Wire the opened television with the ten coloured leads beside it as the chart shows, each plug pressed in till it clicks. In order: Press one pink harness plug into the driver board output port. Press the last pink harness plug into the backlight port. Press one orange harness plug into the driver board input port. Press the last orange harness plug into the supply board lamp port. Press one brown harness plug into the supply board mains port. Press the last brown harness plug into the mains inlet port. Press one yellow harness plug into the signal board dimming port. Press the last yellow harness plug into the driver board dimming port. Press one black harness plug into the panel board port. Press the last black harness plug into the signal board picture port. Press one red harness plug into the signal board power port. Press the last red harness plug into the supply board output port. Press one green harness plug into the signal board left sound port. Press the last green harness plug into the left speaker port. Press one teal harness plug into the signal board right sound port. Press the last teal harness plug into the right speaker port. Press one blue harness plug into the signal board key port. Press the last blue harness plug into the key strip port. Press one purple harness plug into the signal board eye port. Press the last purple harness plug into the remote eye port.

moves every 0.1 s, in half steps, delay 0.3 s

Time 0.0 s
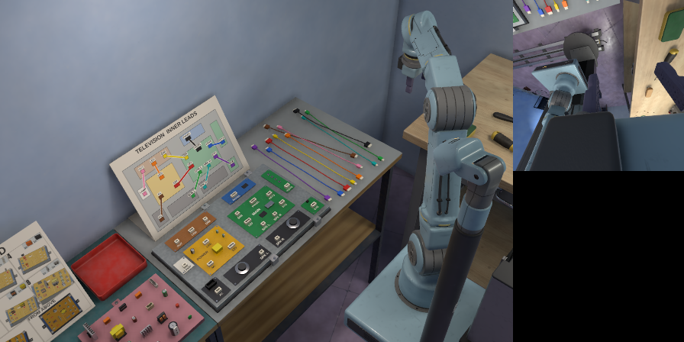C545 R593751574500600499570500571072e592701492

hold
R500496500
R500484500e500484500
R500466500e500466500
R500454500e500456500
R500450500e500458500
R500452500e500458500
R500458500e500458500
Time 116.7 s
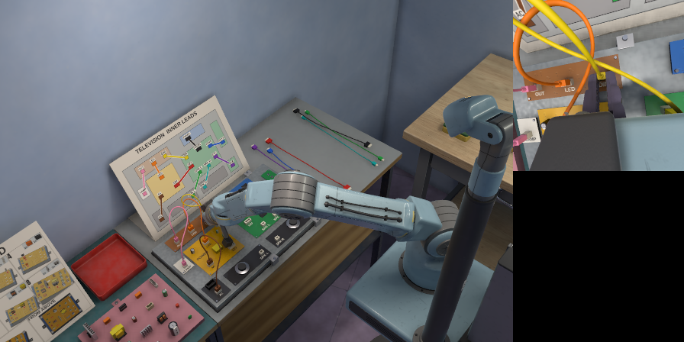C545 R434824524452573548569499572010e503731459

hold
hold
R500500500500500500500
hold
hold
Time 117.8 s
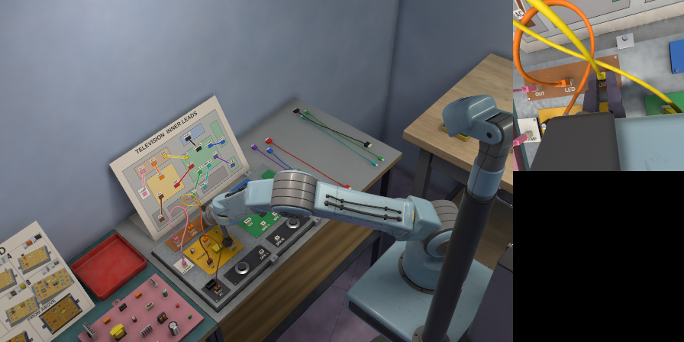C545 R434824524452574548570499572011e503731460

R502498497
R509488489498500496500
R520470479493500493500
R530450474488500488509
R538430476486498484500
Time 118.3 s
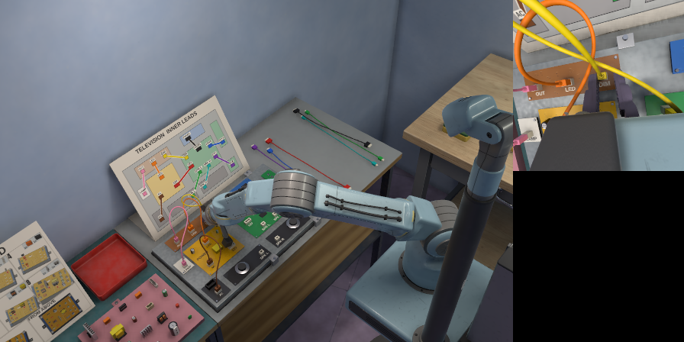C545 R434824524452574548570499572020e503730459

R544418485483498482500e578406592
R551416505481498481500e581420598
R558424524480498479500
R567438543480498479500
R576454556480498479500
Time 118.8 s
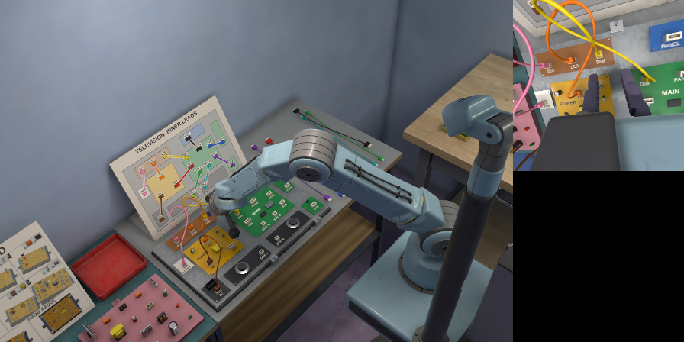C545 R443809519461583539569499572029e517710474

R587476565479498478500
R591492570477498477500
R594504572477498477500
R594512572477498477500
R594520572477498477500
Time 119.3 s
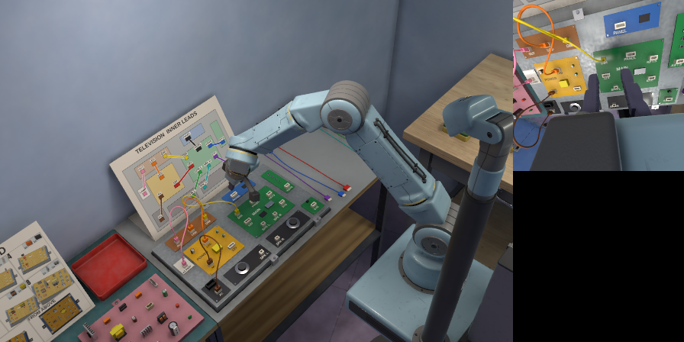C545 R462795530478595522568499573029e536698498

R594526572478498475500
R591530570480498476500
R590534567480500476500
R592536568480500476500
R592534568479498478500
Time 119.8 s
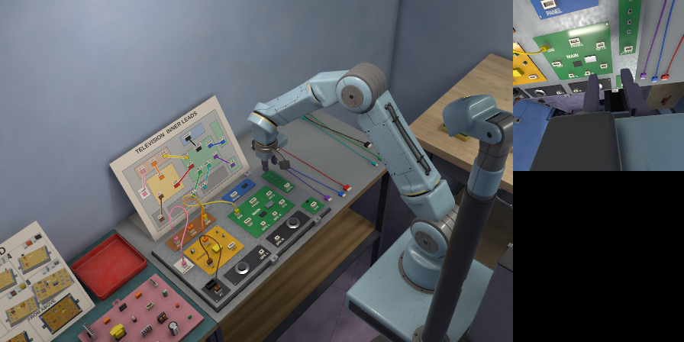C545 R488798549500600501567499575029e547701516

R594534569479498478500
R591534570481498477500
R591536570481498477500
R590534567480498476500e514564558
R594534569480498476500
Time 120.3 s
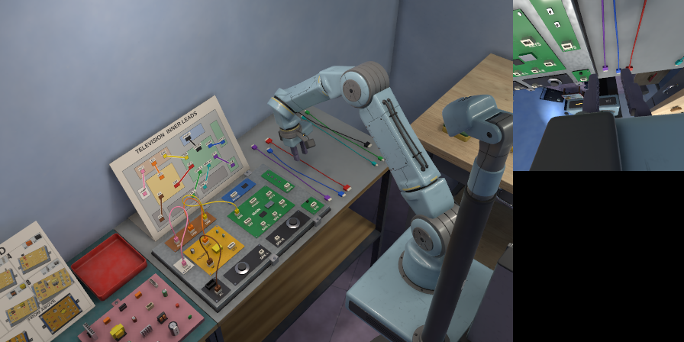C545 R513807568521596481566500575029e551711532

R594536569480498476500
R590534567481498477500
R589532569481498477500
R589532569481498477500
R582530562483498478500
